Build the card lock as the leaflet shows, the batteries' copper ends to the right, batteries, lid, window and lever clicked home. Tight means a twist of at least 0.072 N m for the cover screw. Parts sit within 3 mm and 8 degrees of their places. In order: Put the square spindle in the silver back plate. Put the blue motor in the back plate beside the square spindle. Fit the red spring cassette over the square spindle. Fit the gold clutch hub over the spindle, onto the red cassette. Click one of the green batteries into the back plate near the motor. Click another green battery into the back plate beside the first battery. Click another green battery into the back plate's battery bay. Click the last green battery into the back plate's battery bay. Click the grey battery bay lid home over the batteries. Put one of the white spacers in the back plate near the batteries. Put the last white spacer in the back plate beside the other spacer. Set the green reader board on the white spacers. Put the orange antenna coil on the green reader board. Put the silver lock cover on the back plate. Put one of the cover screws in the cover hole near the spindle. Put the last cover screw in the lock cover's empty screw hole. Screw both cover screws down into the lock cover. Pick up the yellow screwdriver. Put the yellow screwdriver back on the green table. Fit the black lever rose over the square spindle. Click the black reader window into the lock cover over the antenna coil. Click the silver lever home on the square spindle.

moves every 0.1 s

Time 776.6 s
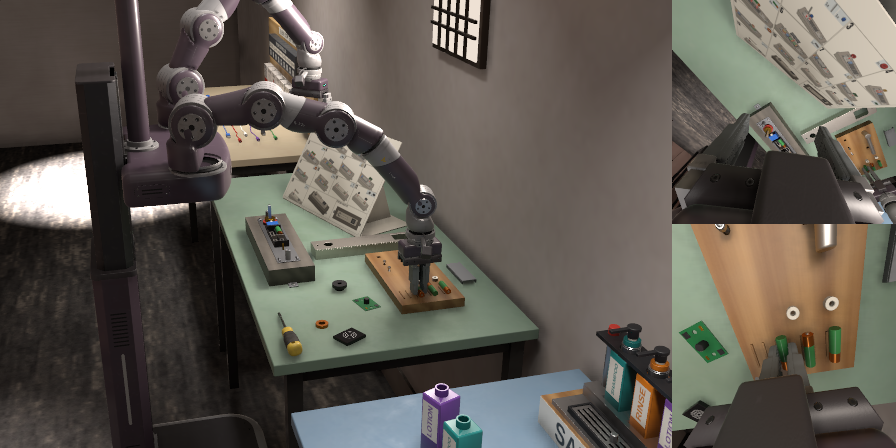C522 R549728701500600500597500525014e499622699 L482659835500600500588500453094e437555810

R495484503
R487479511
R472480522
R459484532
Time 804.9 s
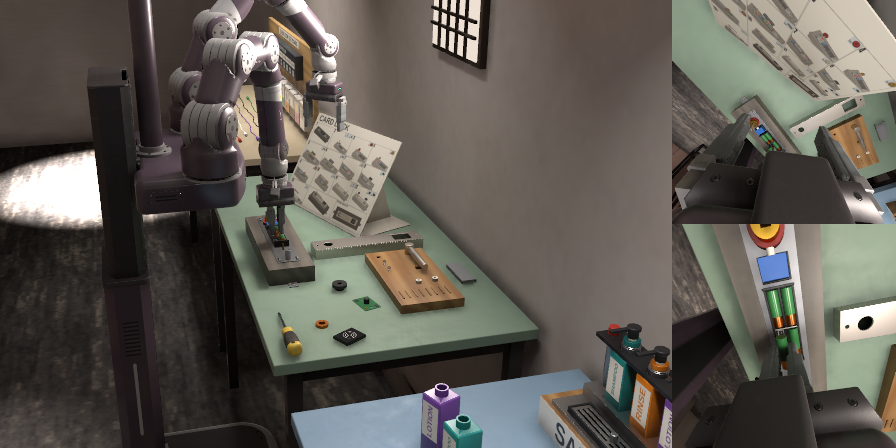C522 R459715763500600500597500525014e453591746 L492659824500600499588500452094e447555798

R499504499
R499503499
R499502499
R499502499
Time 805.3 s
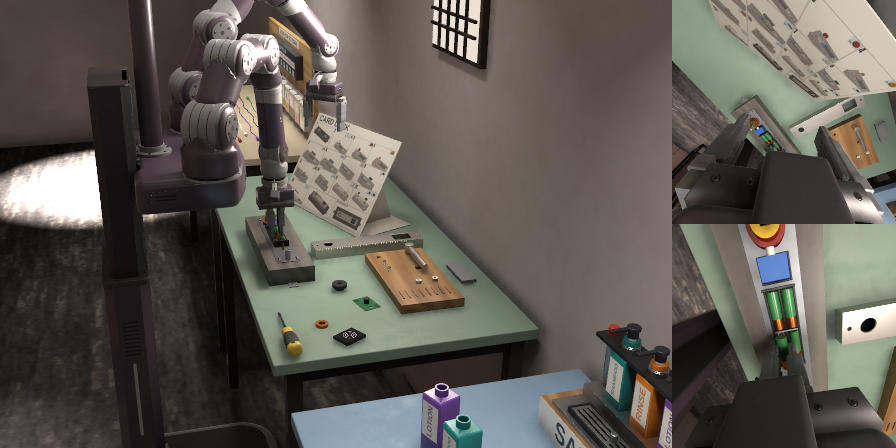C522 R459717764500600500597500525014e453592747 L492659824500600499588500452094e447555798

R500503499
R500504499
hold
R499500499
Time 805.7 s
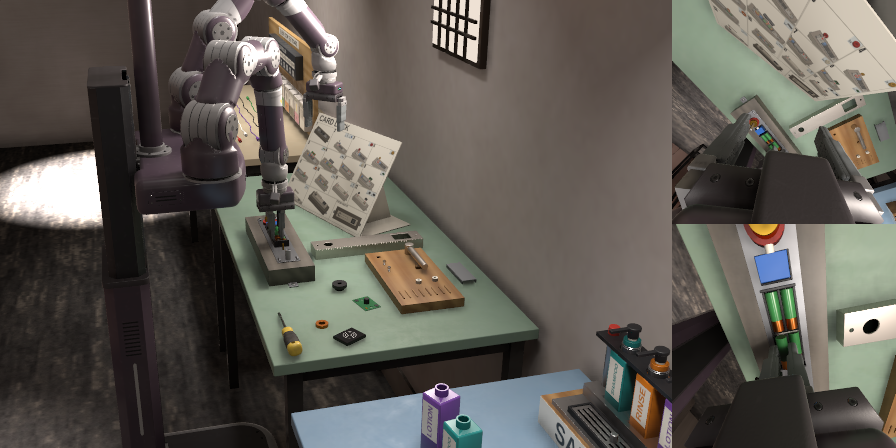C522 R459718764500600499597500525014e454594747 L492659824500600499588500452094e447555798

hold
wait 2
R500500499500499500510
R500500499500499500506
R499499499
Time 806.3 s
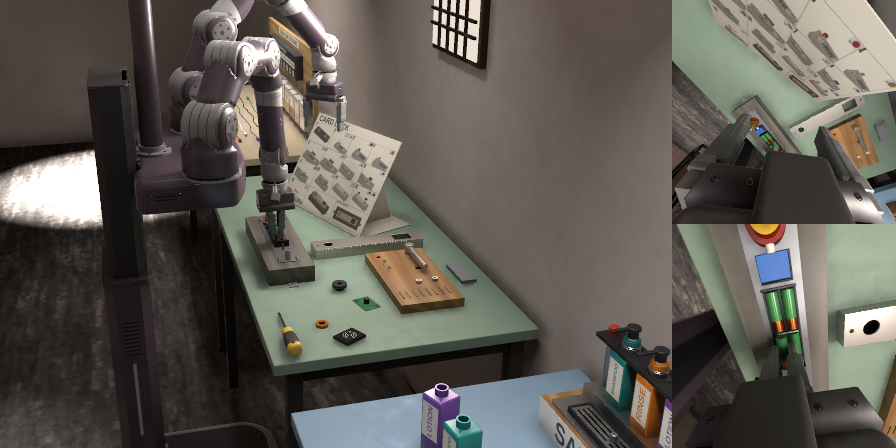C522 R459718764500600499597500526014e454594747 L492659824500600499588500452094e447555798

hold
hold
hold
R500497499
